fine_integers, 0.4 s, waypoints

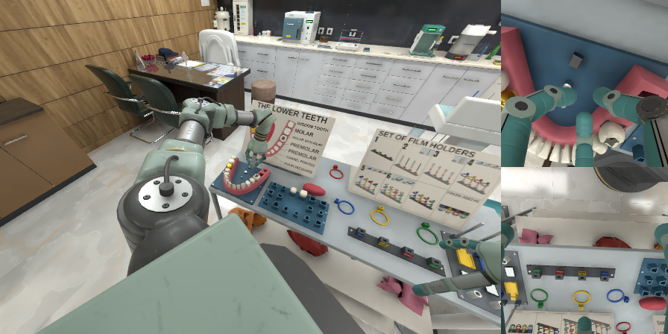R 436 -119 256, 0 0 -100, 0 100 0, 142, tips 0 -82 147, 71 41 147, -71 41 147. L 420 537 59, -24 3 -97, 92 -31 -23, 21, tips 0 19 147, 16 -9 146, -16 -9 146. Base. Head 54 46. Camera 73 68 646, 40 56 -72, 81 -58 0
43595,-11945,25561,-33,-31383,-18,14210,0,-8182,14668,7070,4081,14674,-7069,4079,14675,42001,53696,5941,-24087,-17322,2642,2098,0,1893,14681,1583,-871,14634,-1594,-933,14634,0,0,0,9508,8020

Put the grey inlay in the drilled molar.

43579,-11933,25570,-32,-31380,-22,14210,0,-8180,14669,7068,4079,14675,-7068,4079,14675,41673,56364,4647,-28993,-11849,220,2292,0,1968,14717,1687,-913,14681,-1698,-1008,14683,7,-3,-2,9498,8020
